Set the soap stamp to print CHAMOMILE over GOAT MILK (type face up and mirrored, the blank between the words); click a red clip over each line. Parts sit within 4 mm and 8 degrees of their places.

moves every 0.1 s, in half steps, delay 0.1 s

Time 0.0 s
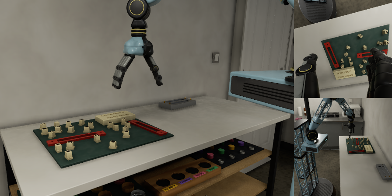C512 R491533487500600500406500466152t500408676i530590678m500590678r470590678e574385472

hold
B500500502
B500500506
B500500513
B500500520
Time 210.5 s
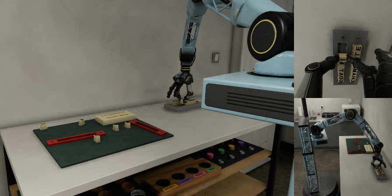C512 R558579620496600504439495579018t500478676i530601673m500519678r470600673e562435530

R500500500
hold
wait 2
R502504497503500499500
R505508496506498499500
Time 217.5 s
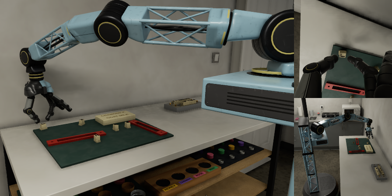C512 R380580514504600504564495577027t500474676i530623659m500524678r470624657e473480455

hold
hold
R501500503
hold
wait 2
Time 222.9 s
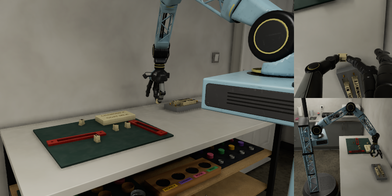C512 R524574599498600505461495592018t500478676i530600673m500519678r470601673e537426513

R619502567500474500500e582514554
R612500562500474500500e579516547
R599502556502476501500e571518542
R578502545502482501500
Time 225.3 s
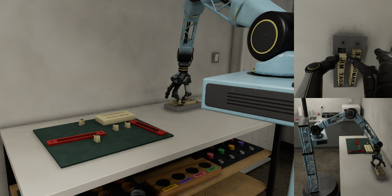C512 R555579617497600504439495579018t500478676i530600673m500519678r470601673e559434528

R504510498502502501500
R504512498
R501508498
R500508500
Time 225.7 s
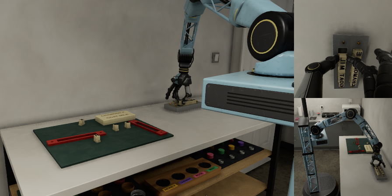C512 R555581617497600505439494579018t500478676i530600673m500519678r470601673e559434528

R500508500
R502508501
R502506501
hold
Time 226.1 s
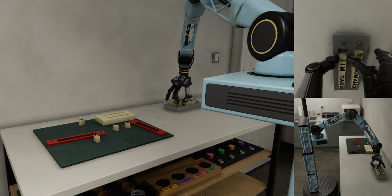C512 R556583617497600505439494579018t500478676i530600673m500519678r470601673e559436529

R500502500
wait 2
Rt500503499m500496499
Rt500499500m500499500
Rm500501500
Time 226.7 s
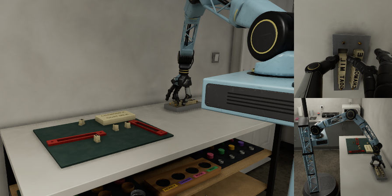C512 R556583617497600505439494579018t500479676i530600673m500520678r470601673e559436529

Rt500499500
Rt500498500m500500499
Rm500501499
Rt500496501m500503500
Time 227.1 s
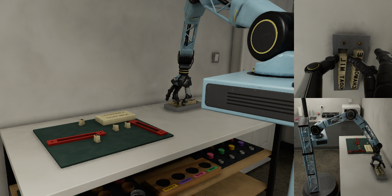C512 R556583617497600505439494579020t500478675i530600673m500521678r470601673e559436529

Rt500495500
R500496500t500495501
R500488500m500503501
R500474500m500503500
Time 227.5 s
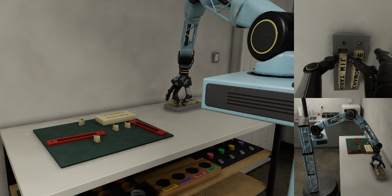C512 R556582617497600505439494579026t500474676i530600673m500523678r470601673e560435529

R501462498t500501500i500509495m500501500r500509495
R495464497t500501500i500516490r500515490
R484476492500504500500i500518488m500499500r500516489
R462488477497508501500i500514490r500513490
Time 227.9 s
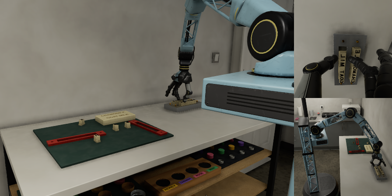C512 R555576617497600505440494579028t500474676i530612667m500525678r470611667e559430526

R439492462498514499500r500509494
R417492448500518500500i500505496r500506496
R396496436500524500500r500504497
R386498429500526500500i500502498
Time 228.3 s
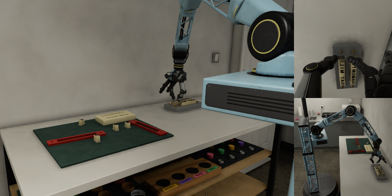C512 R541574608497600505449494586027t500474676i530623658m500524678r470624658e548426519

R382500429500526500500e409488442
R382498429500526500500
R381500426498526499500
R383500427498526499500
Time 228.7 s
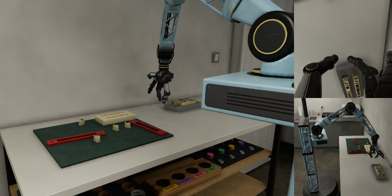C512 R517574593498600506467494594027t500474676i530624657m500524678r470625657e530424506

R383502427500526500500
R382502429500526500500
R383504427500526500500
R383506427500526500500
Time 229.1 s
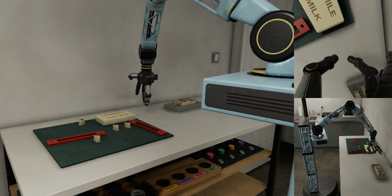C512 R493574578499600506486494599027t500474676i530624657m500524678r470625657e514425493

R383506427500526500500
R382506429500526500500e428526428
R382510429500524500500e429532429
R383512427500524500500e435536431
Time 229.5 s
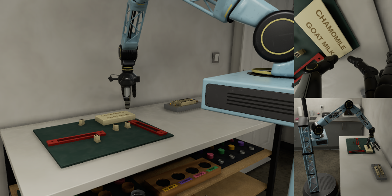C512 R469575562500600505505495600027t500474676i530624657m500524678r470625657e499430478

R384510428500526500500e442538433
R383510427500526500500e443542434
R383512427500526500500e448544437
R387512432501526503500e453546440
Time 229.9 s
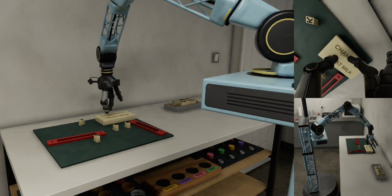C512 R444578547502600505524495597027t500474676i530624657m500524678r470625657e488438464

R396510436501524503500e460544447
R413506447500518500500
R434504459500514500500
R457504474499510502500
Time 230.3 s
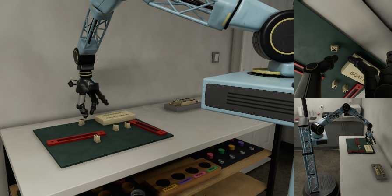C512 R424580534503600505539494592027t500474676i530624657m500524678r470625657e481447454

R477502487
R492500494
hold
hold
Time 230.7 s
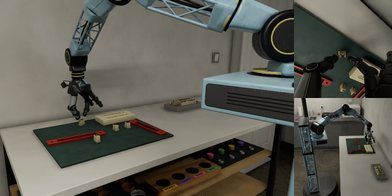C512 R420580531502600504542495591027t500474676i530624657m500524678r470625657e480448454

R502500501
hold
hold
Rt500498500m500502500
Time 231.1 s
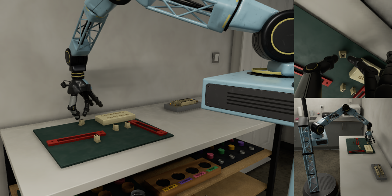C512 R420580531502600504542495591027t500474676i530624657m500524678r470625657e480448454

Rt500495500m500505500
hold
hold
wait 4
R502516501500496500500t500504500m500497500
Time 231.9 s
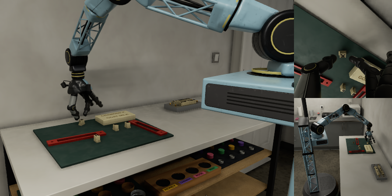C512 R420580531502600504542495591037t500469676i530624657m500529678r470625657e480448454

R502530504500492500500t500505500m500495500
R502536504t500505500
R501526503t500505500m500495500
R503514499t500505500m500495500
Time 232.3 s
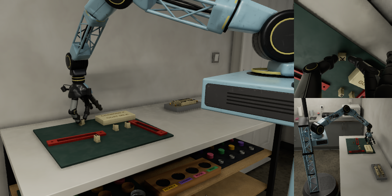C512 R420586532502600504539495592026t500474676i530624657m500524678r470625657e479452456

Rt500505500m500495500
Rt500505500m500495500
Rt500501500m500499500
Rt500503499i500498502m500495498r500499501
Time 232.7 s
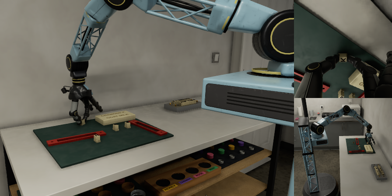C512 R420587532502600504539495592019t500478676i530624657m500520678r470625657e479452456

R500498500t500505498i500495504m500492497r500495505
R500486500i500492506m500493497r500491507
R500472500t500506498i500492506m500492498r500492507
R500458500t500505498i500493505r500492506
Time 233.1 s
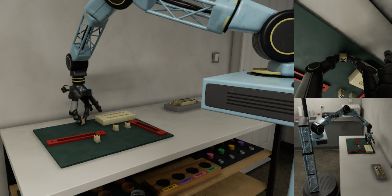C512 R420584532502600505539495592018t500478676i530617663m500519678r470617663e480450455

R502450501i500493505r500492506
R510452507501498498500i500493505
R523462515501494498500i500494504r500495503
R546474528500488500500i500494504m500492497e517468511
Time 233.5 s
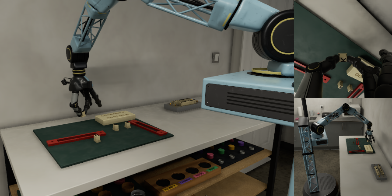C512 R422575533502600505537494593018t500479676i530609668m500520678r470609669e482444454

R568482542500484500500i500494504r500497502
R592490556500480500500i500494504r500496502
R607494566498476499500i500495503
R614498571498476499500
